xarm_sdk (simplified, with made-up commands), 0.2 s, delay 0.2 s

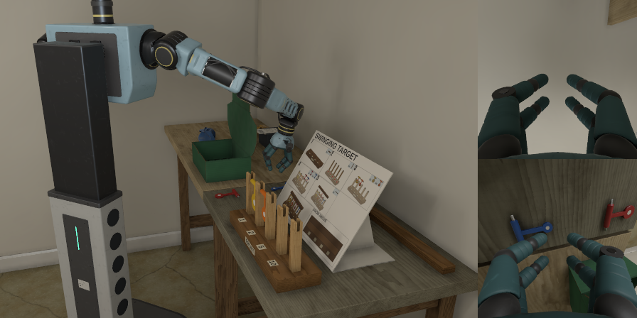R 389 -452 96, -8 24 -97, -59 77 24, 26, tips 19 -21 131, 19 21 131, -19 21 131, -19 -21 131. L 571 376 484, 79 50 -35, -28 -21 -94, 23, tips 18 20 131, 19 -20 131, -19 -20 131, -19 20 131. Base. Camera -1062 -993 669, 85 40 -33, 43 -90 0
right.set_servo_cartesian([389.5, -451.9, 95.6, 166.1, 4.6, -143.8])
right.set_gripper_position(195)
right.move_thumb(18.5, -21.1, 131.1)
right.move_index(18.6, 20.7, 130.8)
right.move_middle(-18.6, 21.1, 130.8)
right.move_ring(-18.6, -20.6, 130.8)
left.set_servo_cartesian([571.4, 375.7, 484.1, -110.5, -1.4, -57.1])
left.set_gripper_position(178)
left.move_thumb(18.5, 19.8, 130.5)
left.move_index(18.6, -19.7, 130.9)
left.move_middle(-18.6, -19.6, 131.0)
left.move_ring(-18.6, 19.7, 131.2)
base.move(0.0, 0.0, 0.0)

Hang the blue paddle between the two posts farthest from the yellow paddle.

right.set_servo_cartesian([436.2, -488.6, 86.1, 179.5, 0.3, -137.1])
right.set_gripper_position(197)
right.move_thumb(18.5, -21.2, 131.1)
right.move_index(18.6, 20.8, 130.7)
right.move_middle(-18.6, 21.3, 130.9)
right.move_ring(-18.6, -20.6, 130.7)
left.set_servo_cartesian([571.4, 375.8, 484.1, -110.4, -1.4, -57.1])
left.set_gripper_position(180)
left.move_index(18.6, -20.1, 130.8)
left.move_middle(-18.6, -19.6, 130.9)
left.move_ring(-18.6, 19.5, 131.2)
base.move(0.0, -0.1, 0.0)
